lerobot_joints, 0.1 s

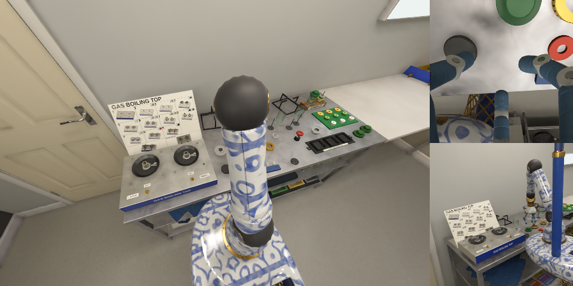R joints -18 20 -46 127 23 40 81, 384 -134 966, 1 1 -100, -57 -82 -1, 53, tips 0 -41 147, 26 15 147, -27 16 147. Torso joints 575. Base. Camera 13 128 1595, 61 -19 -77, -31 -95 0
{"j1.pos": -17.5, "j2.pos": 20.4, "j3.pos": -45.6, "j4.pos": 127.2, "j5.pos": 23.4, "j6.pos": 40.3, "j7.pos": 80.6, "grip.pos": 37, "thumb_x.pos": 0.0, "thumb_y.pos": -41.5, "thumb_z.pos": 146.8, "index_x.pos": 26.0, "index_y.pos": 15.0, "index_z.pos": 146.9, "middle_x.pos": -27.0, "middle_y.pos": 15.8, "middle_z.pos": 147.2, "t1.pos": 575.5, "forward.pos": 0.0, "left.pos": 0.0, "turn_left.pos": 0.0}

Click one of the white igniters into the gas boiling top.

{"j1.pos": -8.1, "j2.pos": 22.5, "j3.pos": -44.4, "j4.pos": 126.4, "j5.pos": 25.5, "j6.pos": 39.8, "j7.pos": 70.3, "grip.pos": 21, "thumb_x.pos": 0.0, "thumb_y.pos": -29.4, "thumb_z.pos": 146.8, "index_x.pos": 15.0, "index_y.pos": 9.0, "index_z.pos": 147.0, "middle_x.pos": -15.0, "middle_y.pos": 8.8, "middle_z.pos": 147.2, "t1.pos": 575.5, "forward.pos": 0.0, "left.pos": -0.1, "turn_left.pos": 0.0}
